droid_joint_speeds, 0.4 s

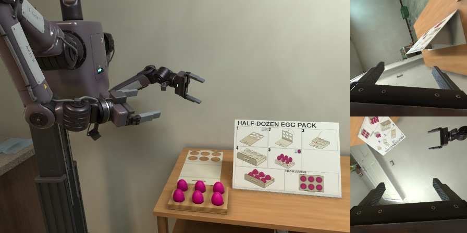R joints 1 125 -81 143 65 33 -91, 324 -253 463, 72 69 -7, -62 68 38, 110. L joints -15 15 22 128 -53 -23 -72, 508 214 386, 85 -43 -31, -12 41 -90, 110. Torso joints 918. Base. Camera 454 -1056 677, -5 95 -31, 100 4 -5

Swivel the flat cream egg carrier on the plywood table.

[0.00, 0.01, 0.00, 0.01, 0.00, 0.00, 0.01, 0.00, 0.06, 0.20, -0.51, -0.15, 0.33, -0.42, 1.34, 0.00, -0.003, 0.000, 0.000, 0.000]
